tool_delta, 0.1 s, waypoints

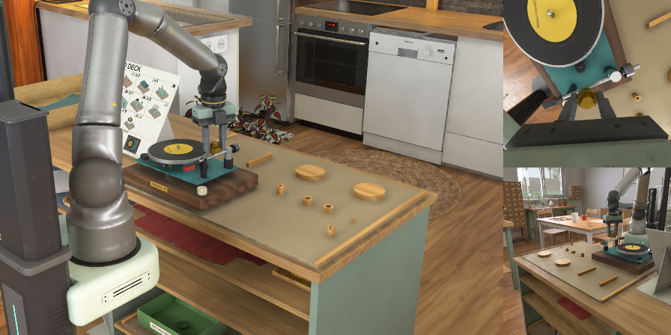R -98 627 1664, 0 100 0, 87 0 48, 36. Base. Camera 784, 0 38 92, 100 -1 0

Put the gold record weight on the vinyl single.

R590472481499500499492 B500500500
